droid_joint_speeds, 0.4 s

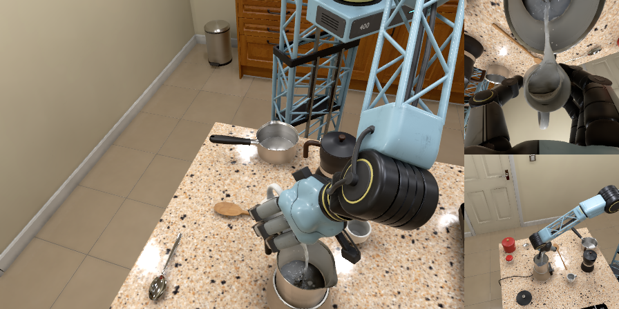R joints 33 61 -13 63 -17 78 47, 572 -589 240, -55 -13 -83, 16 -99 5, 68, tips 0 -47 176, 30 33 177, 0 45 178, -30 34 177. Torso joints 750. Camera 864 -803 786, -64 26 -72, 44 90 -6

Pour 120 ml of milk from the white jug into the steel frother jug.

[-0.03, 0.09, -0.04, -0.13, -0.05, 0.16, -0.01, 0.65, 0.000, 0.000, 0.000, 0.000, 0.000, 0.000, 0.000, 0.000, 0.000, 0.000, 0.000, 0.000, 0.000]
